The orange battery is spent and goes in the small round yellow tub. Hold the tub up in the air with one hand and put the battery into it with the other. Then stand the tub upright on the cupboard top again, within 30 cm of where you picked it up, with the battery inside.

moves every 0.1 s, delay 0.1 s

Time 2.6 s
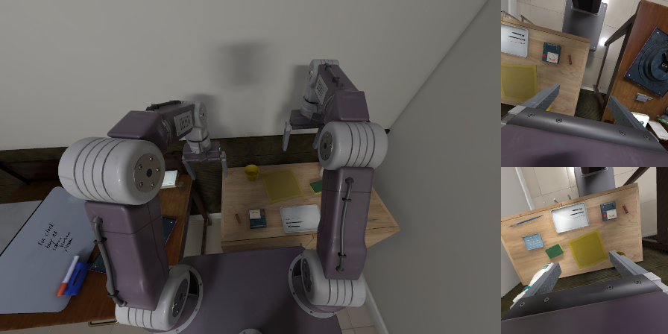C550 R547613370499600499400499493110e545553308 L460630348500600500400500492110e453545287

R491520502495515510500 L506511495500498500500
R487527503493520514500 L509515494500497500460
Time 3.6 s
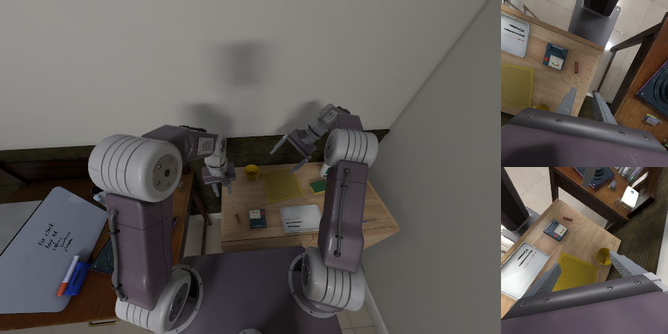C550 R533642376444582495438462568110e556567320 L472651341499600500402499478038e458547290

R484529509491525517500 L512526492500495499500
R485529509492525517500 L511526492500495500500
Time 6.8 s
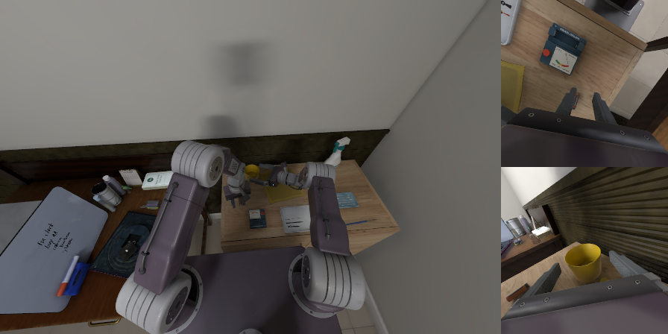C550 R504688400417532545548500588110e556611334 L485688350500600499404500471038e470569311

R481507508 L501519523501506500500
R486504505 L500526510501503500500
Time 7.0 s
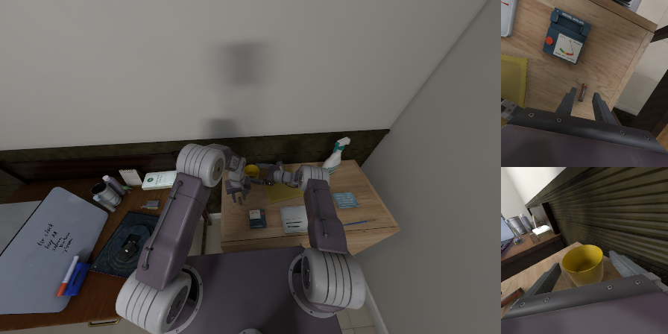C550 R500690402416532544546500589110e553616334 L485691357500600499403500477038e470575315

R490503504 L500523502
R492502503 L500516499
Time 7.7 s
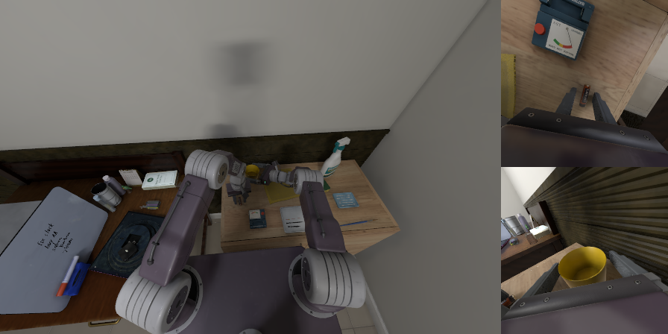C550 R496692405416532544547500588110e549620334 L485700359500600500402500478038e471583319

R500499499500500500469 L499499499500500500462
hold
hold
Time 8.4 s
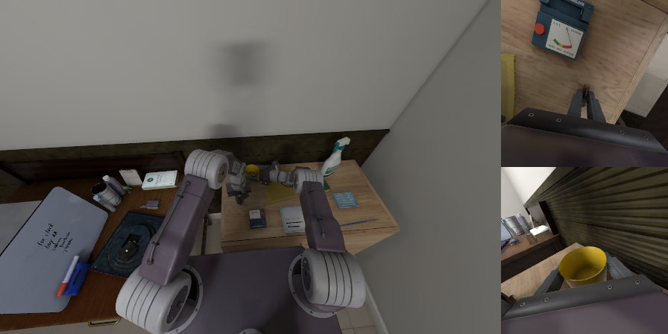C550 R496691404416532544547500588082e549619334 L485699359500600500402500478013e471583318

R497469492500496500500 L499459498500509500500
R494466485500493500500 L499452499500512500500
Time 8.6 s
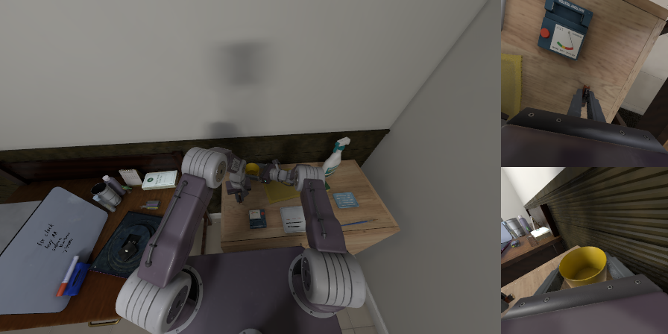C550 R496687404416532544547500588082e549615334 L485693359500600500402500480013e471579316

R492467476500491500500 L500451500500513501500
R489474469500491500500 L502451503499514501500
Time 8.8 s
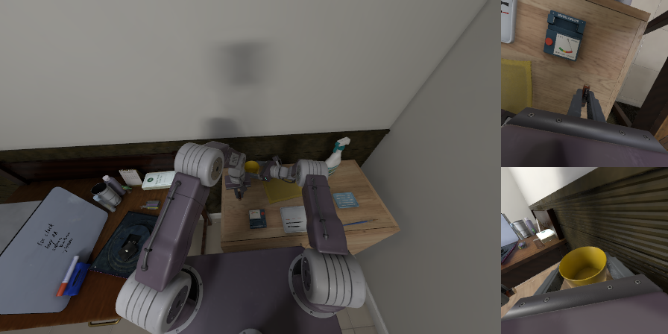C550 R495680401415533540543500590082e549607335 L485683359501600501401501488013e469572313

R487481463500490500500 L504452508499514500500
R486488461500490500500 L508458517499513500500
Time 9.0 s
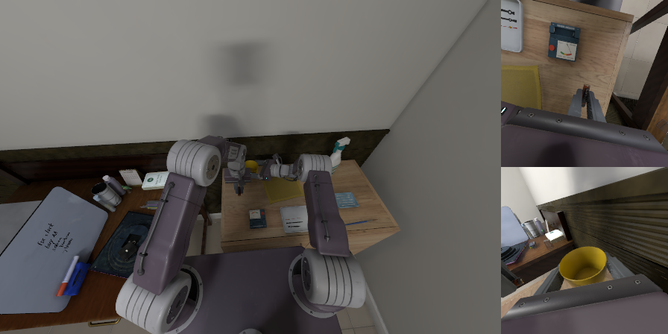C550 R493674395412533535537500593082e549600334 L486673360500600501400500499013e469567310

R486492461500491500500 L512467527500513500500
R488494465500492501500 L514478531500512500500
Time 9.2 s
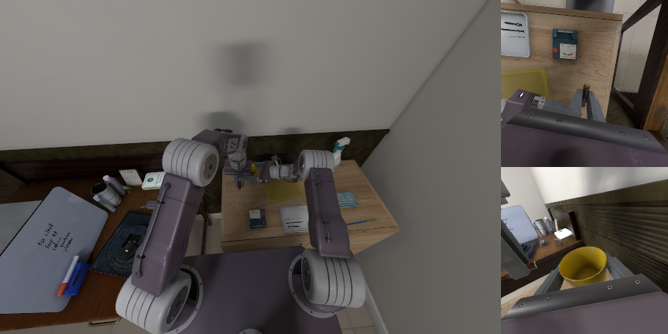C550 R489671386410533528530500595082e548593333 L488661365500600500401500511013e469568311

R491495473500494501500 L513490528500509500500
R494497483500496500500 L509498518501506500500
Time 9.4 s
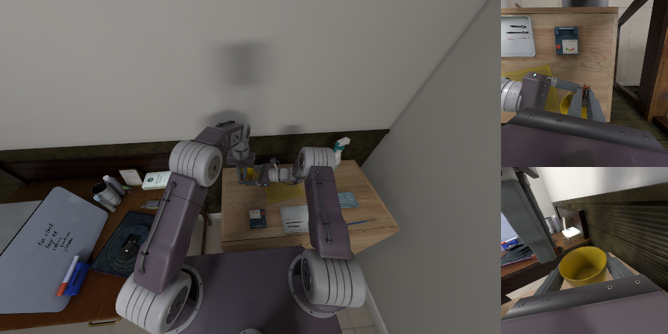C550 R488670380409533525526500597082e548592333 L490658370500600500402500517013e470571312

L504500508
R498499497 L501500501
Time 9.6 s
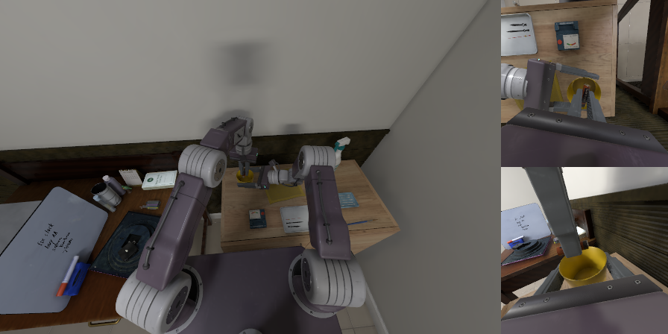C550 R486670376408533522523500597082e547591332 L492657374500600499402500522013e471576315

hold
hold
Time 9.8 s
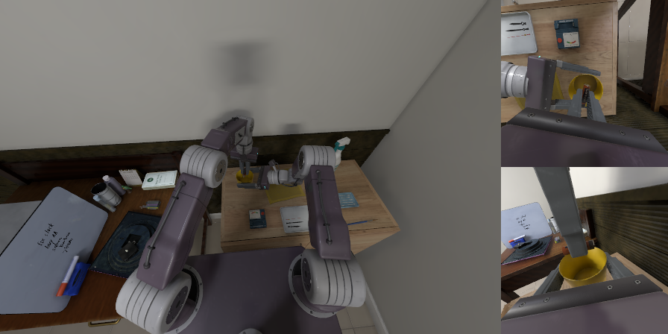C550 R486670376408533522523500597082e547590332 L493658375500600500403500523013e471577315

hold
hold
L497512499
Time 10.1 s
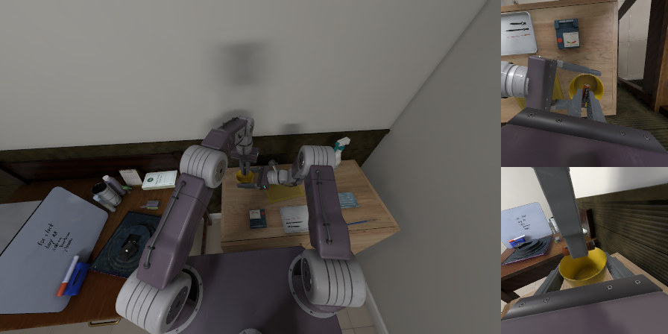C550 R486670376408533522523500597082e547591332 L493658375500600500403500523013e471577315

L496525499
L496532500
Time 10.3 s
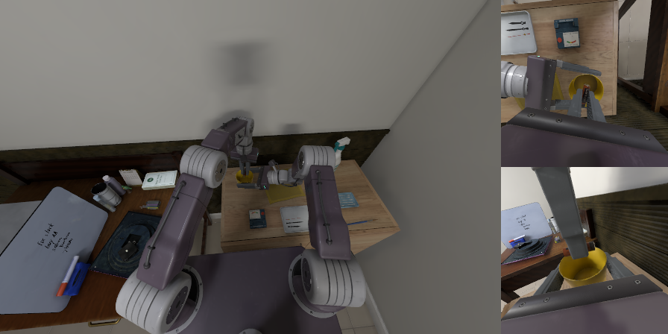C550 R486670376408533522523500597082e547591332 L493660375500600500403500523013e471577316

L498533499
L499527499
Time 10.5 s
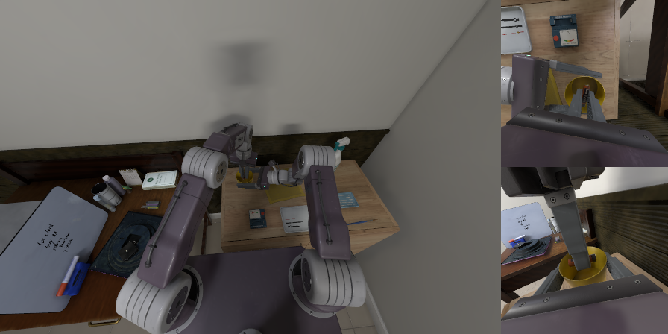C550 R486670376408533522523500597082e547591332 L492667375500600500403500523013e471580317

L500519499500500500510
L500509499
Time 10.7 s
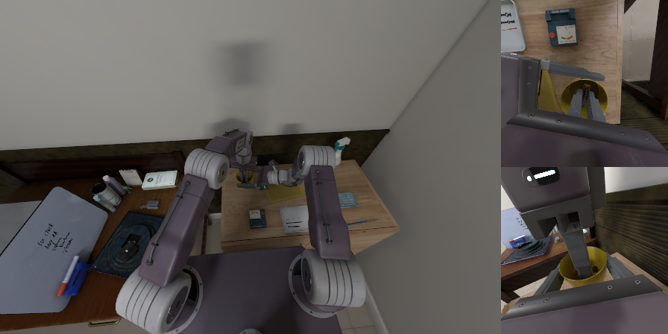C550 R486670376408533522523500597082e547591332 L492673375500600500403500523013e472582318

hold
hold
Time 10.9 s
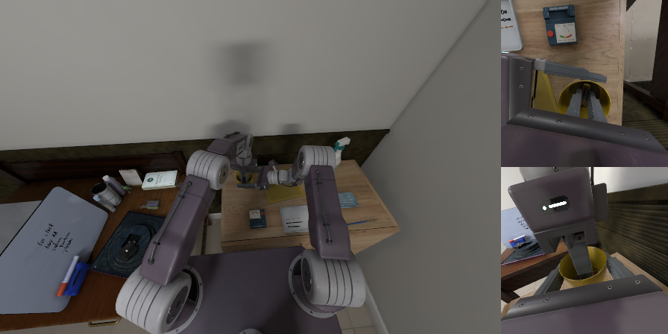C550 R486670376408533522523500597082e547591332 L492676375500600500403500523023e472584319

L499497499
L499486499
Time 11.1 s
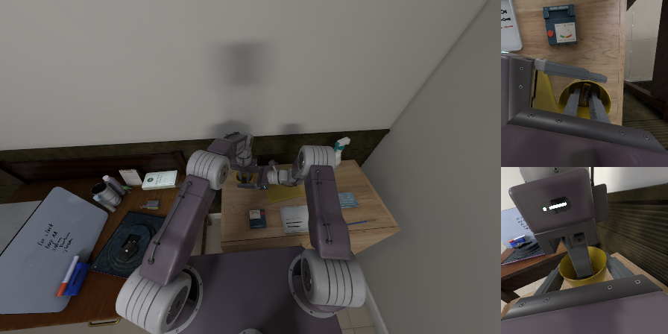C550 R486670376408533522523500597082e547591332 L492676375500600500403500523023e472584319

L499473499
L499460498
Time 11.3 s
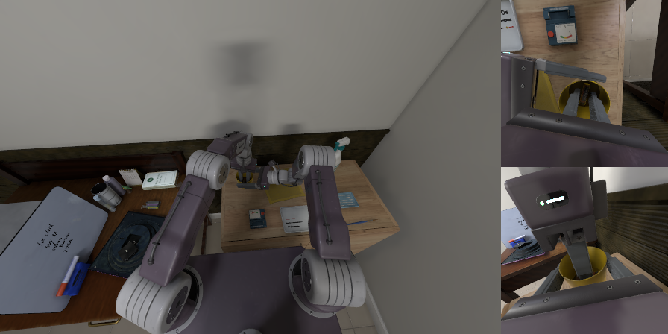C550 R486670376408533522523500597082e547591332 L492674375500600500403500523023e472583318

R501500501 L498453495
R504503512500503500500 L494457483
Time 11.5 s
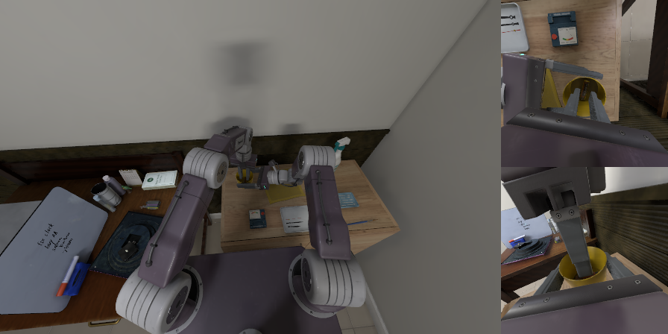C550 R486670376408533521523500597082e547591332 L492666375500600500403500523023e471579317

R508507525500507500500 L489468469
R513511538500510500500 L485479458
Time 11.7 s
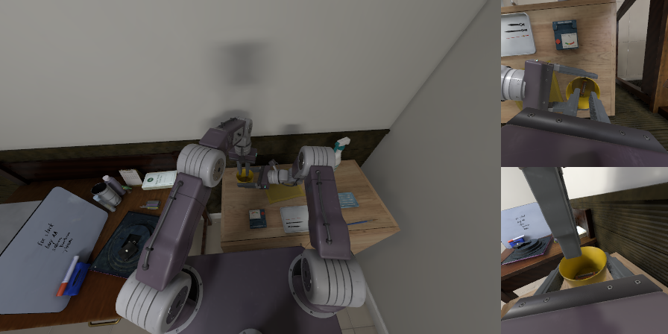C550 R487671378408533523524500597082e547592333 L491656372500600500403500523023e470572313

R516515547500512500500 L483488454500500500540
R516523547500514500500 L486493459499500500540
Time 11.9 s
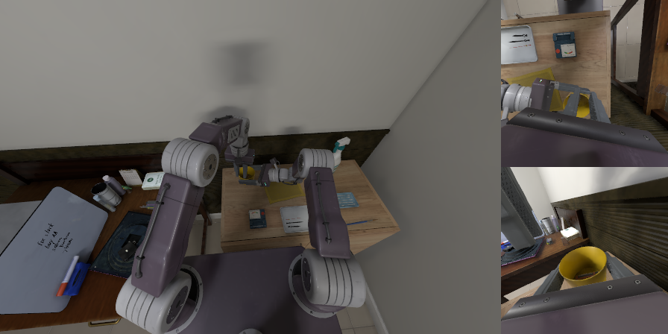C550 R489673386410532528530501595082e548596334 L488651364500600501403500523023e468562306

R514530541501514500500 L489496470499500500540
R510532529501510500500 L494498483499500500540
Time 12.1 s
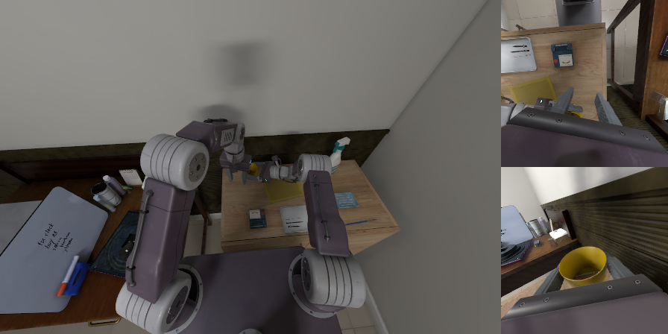C550 R493678396412532536538501592082e549604335 L485650355500600501403500523063e465555300

R505529516 L497499493499500500540
R502522506500503500500 L499499498499500501530
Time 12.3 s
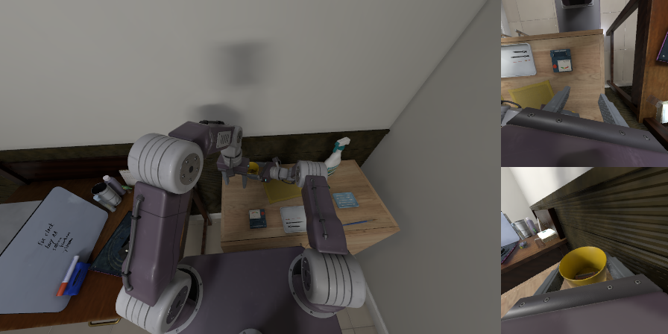C550 R495685403415532542544501590082e549613335 L484649352500600501403500523080e464553297

R501515501
L500500499500500500500
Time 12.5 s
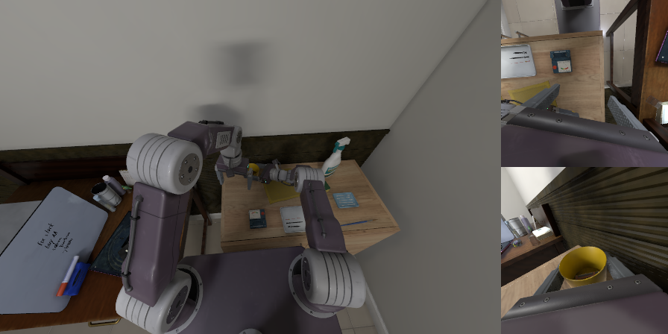C550 R496690404416532543546501589082e549619334 L483649351500600500403500523110e464553296

R500501499
hold
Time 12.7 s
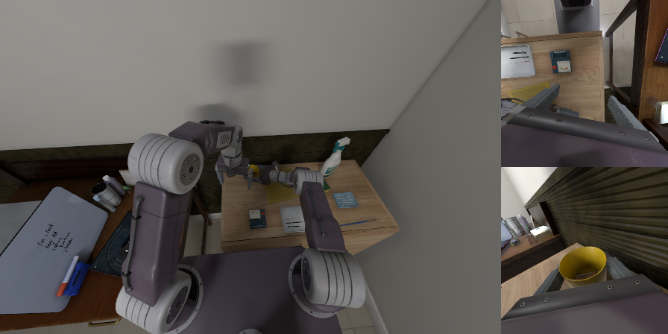C550 R496692404416532544547501588082e549621334 L483649351500600500403500523110e464553297

hold
R499499499500500500528
hold
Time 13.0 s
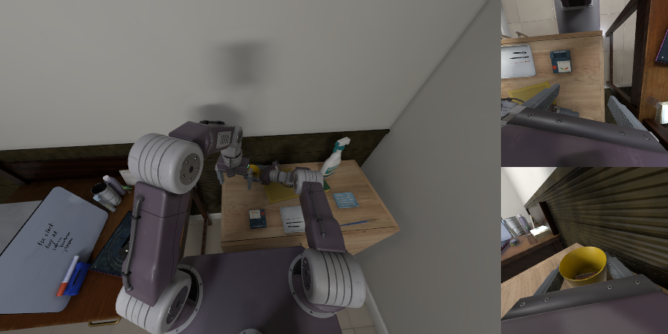C550 R496692405416532544547501588082e549621334 L483649351500600500403500523110e464553297

hold
hold
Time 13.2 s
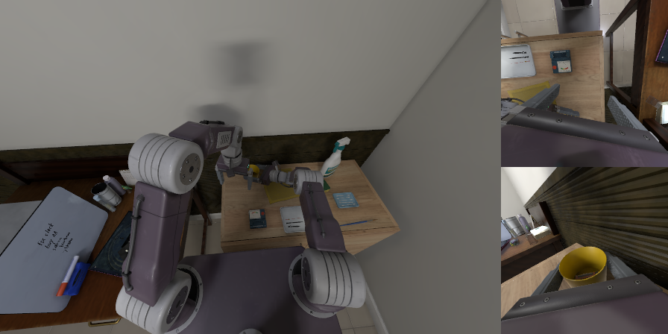C550 R496692405416532544547501588103e549621334 L483649351500600500403500523110e464553297

hold
hold
R505497496
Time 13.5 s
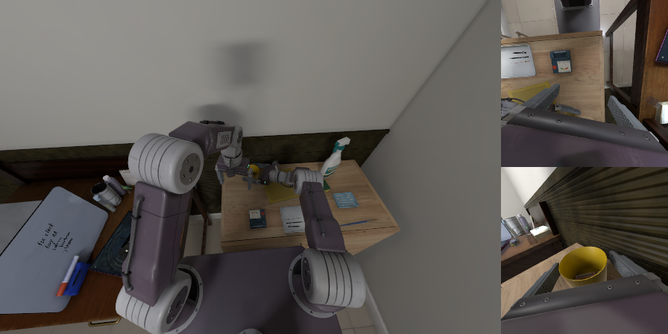C550 R496692405416532544547501588110e549621334 L483649351500600500403500523110e464553297

R514494492
R525489487
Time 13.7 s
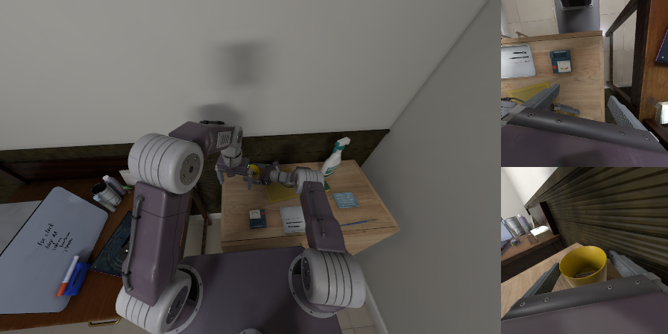C550 R497691404416532544547501588110e550620334 L483649351500600500403500523110e464553297

R533484482
R535477480
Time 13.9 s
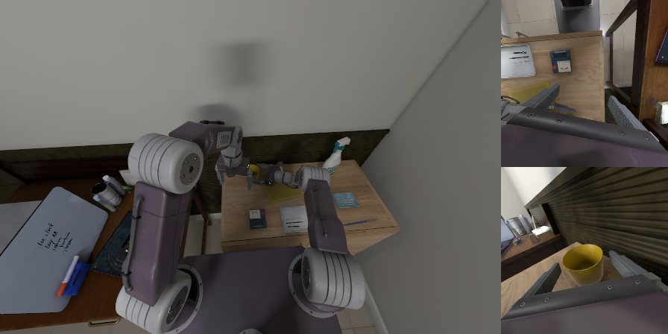C550 R503689401416532545547501588110e553616334 L483649351500600500403500523110e464553297

R532470481
R525469484
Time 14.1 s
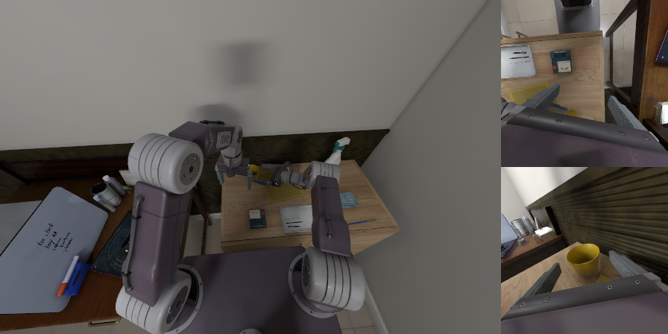C550 R511684397416532545547501588110e558610333 L483649351500600500403500523110e464553297

R517473489
R509482494
